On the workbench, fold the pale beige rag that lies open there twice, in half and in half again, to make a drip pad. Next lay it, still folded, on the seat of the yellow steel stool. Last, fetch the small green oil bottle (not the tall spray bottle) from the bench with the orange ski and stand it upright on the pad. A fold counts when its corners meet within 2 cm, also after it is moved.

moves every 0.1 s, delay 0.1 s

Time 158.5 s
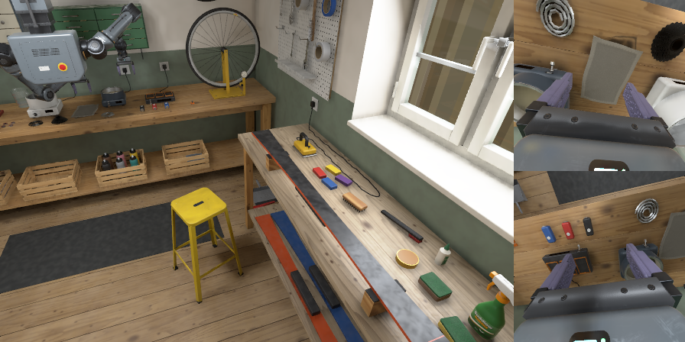C534 R248673850500600500406500467094e296560810 L157705840500600500405500467094e138677757

hold
L500498501503501500500
L500494502508502501500
L500490503514504501500
L499486505520505501500
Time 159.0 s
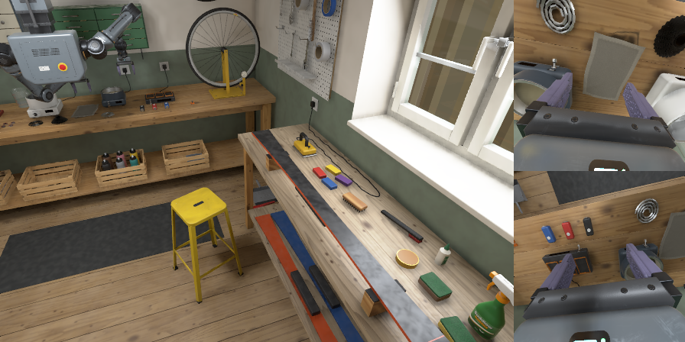C534 R248673850500600500406500467094e296560810 L157702841500599512404503471094e136679753

L499483506523506502500
L500482506523506502500
L501481506523506502500
L501479505523507503500
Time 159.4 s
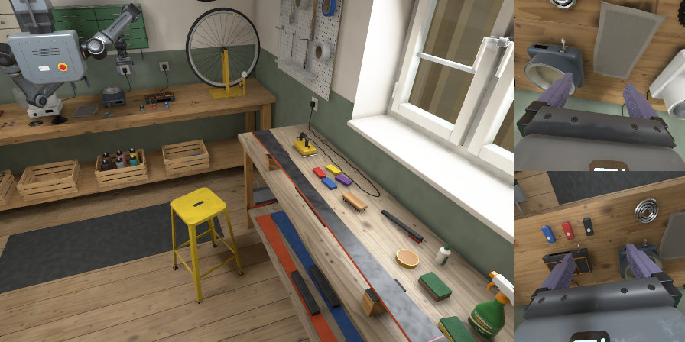C534 R248673850500600500406500467094e296560810 L157694844499589546402509482094e128683743

L500480504519507503500
L500484503513506503500
L501489502508504502500
hold
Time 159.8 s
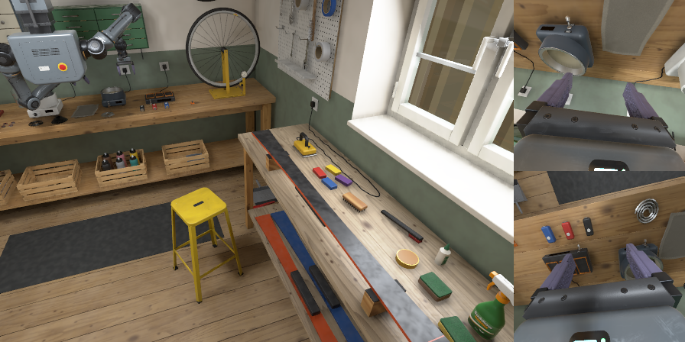C534 R248673850500600500406500467094e296560810 L157686845501577564401507492094e120684738

hold
hold
B500501500
B502506500
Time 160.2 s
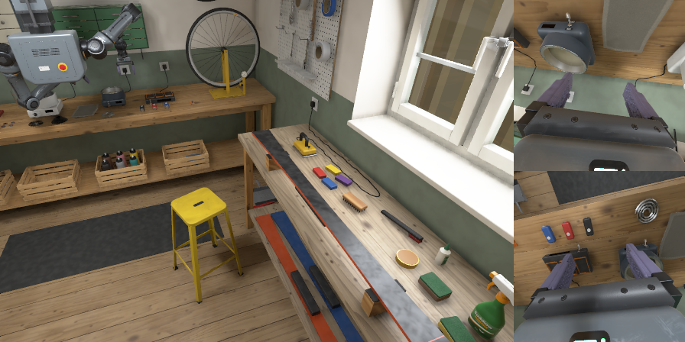C534 R248673850500600500406500467094e296560810 L157686845501576565401507493094e120684738

B506516500
B510527500
B514537500
B517545500
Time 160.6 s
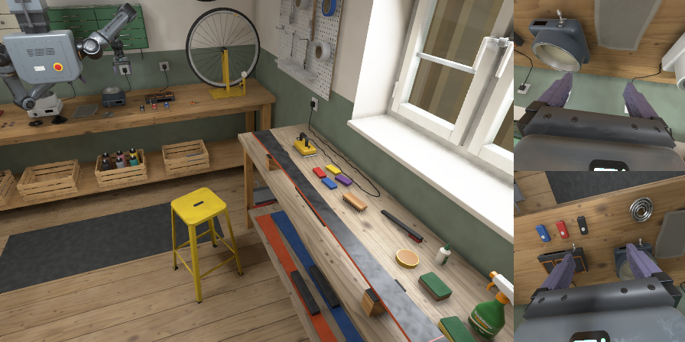C534 R237673851500600500406500467094e284560811 L146687845501576564401507492094e108684738

B519552500
B521557500
B522559500
B522559500
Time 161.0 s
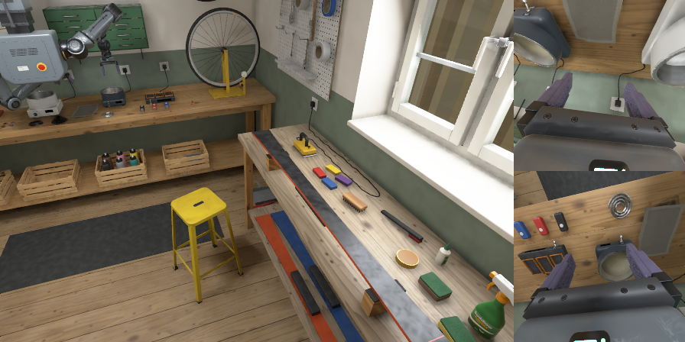C534 R210673851500600500406500467094e258560811 L119686846501576564401507492094e082684738

B522559499
B521556499
B519551500
L501500500 B516544500
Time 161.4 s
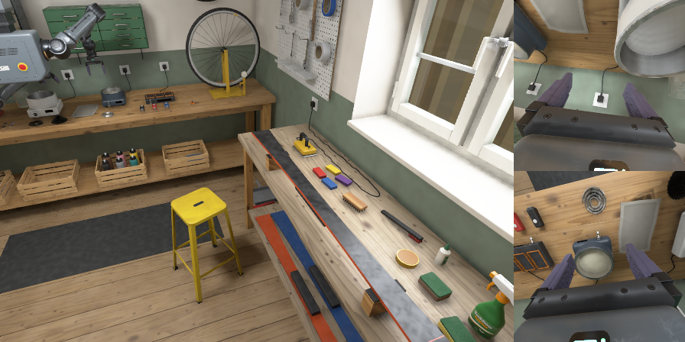C534 R183673852500600500405500467094e231560812 L093686847501576564401507493094e056684739

B513536500
B510527500
B506517500
hold
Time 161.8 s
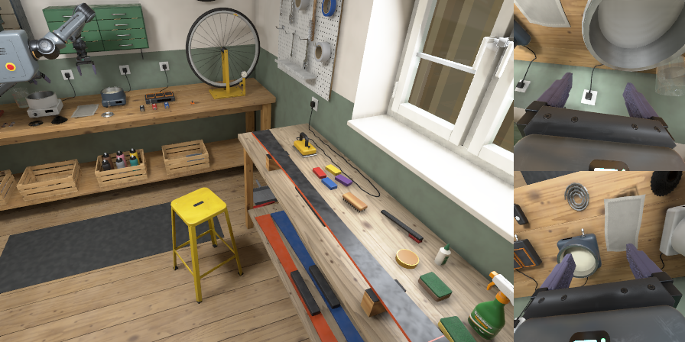C534 R170673852500600500405500467094e217560812 L079686847501576564401507493094e042684739

hold
hold
hold
hold
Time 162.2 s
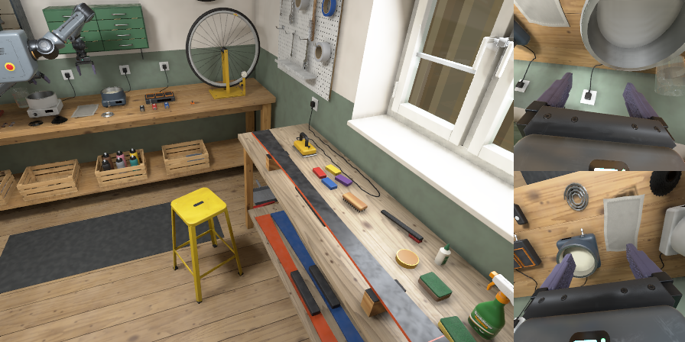C534 R170673852500600500405500467094e218560812 L079686847501576564401507493094e042684739

hold
hold
R501500500
R504501499
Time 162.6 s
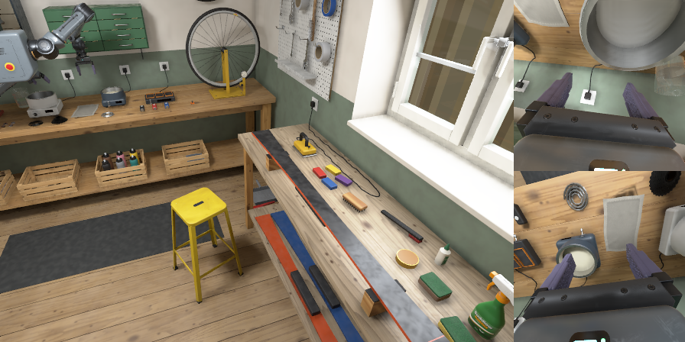C534 R170673852500600500405500467094e218560812 L079686847501576564401507493094e042684739

R507501497499501501500
R510502496498502502500
R514503494497502503500
R516504492497502504500e516505489
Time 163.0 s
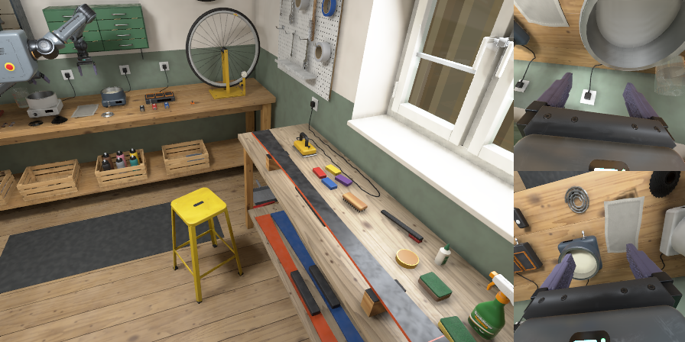C534 R175673850497600497405496469094e223563809 L079686847501576564401507493094e042684739

R517506490497502504500
R517508487496501505500
R516509487496501506500
R519507494499502505500
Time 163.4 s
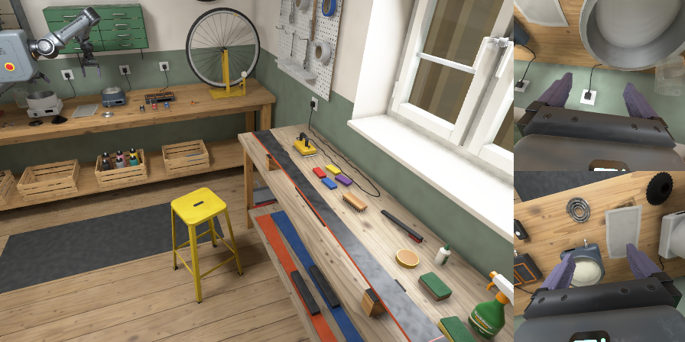C534 R182677845489599492405487472094e232567803 L079686847501576564401507493094e042684739

R522506500502503504500e520512481
R521507502503503504500e520514481
R519509500502502504500e520518482
R517512499502501504500e519522484
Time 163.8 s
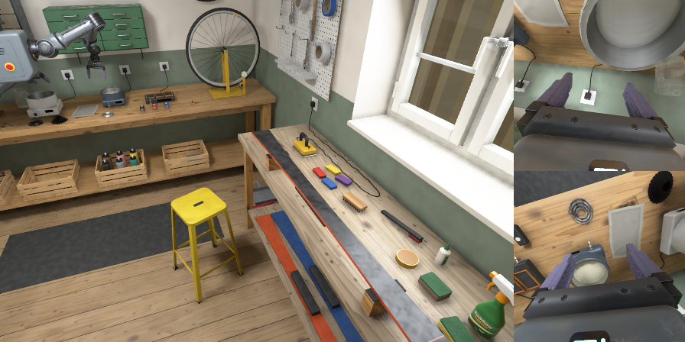C534 R191680845482598496405481475094e241574794 L079686847501576564401507493094e042684739

R513515497502500505500e518525484
R507518495501499506500e516528486
R501521494501497506500e514533489
R496523495501496506500e511534493
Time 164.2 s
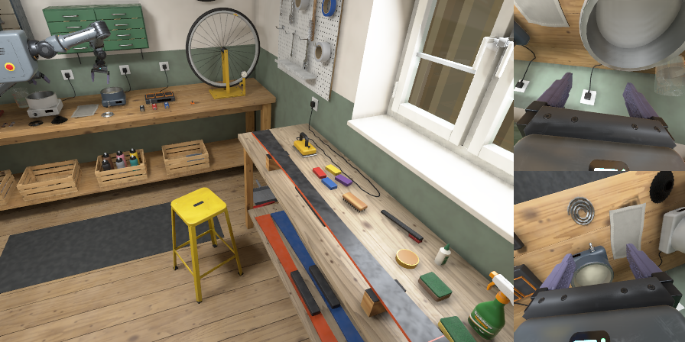C534 R195688843473596497407474473094e249587788 L079686847501576564401507493094e042684739

R491524496501495506500e509536495
R485525496501493506500e505539499
R478525496501491506500e500538505
R474524496501489505500e497535508
